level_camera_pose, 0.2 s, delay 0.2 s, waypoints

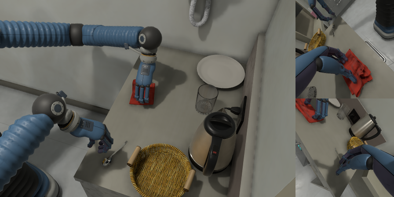R -182 780 448, -5 100 0, 100 5 1, 20, tips 15 24 144, 23 59 142, 6 59 142, -11 60 137. L -23 830 733, 3 99 15, 21 -16 96, 62, tips 15 -4 144, 23 -80 142, 6 -81 142, -11 -80 138. Camera 1613, 0 77 64, 100 1 0
R454695362495600500600505501020t500500500i500500500m500500500r500500500 L494708433503599515521484596062t500500500i500500500m500500500r500500500

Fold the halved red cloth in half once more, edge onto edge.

R454695362495600500600505500021 L494707433503599515521484596070t500505499i500496500m500497500r500496500
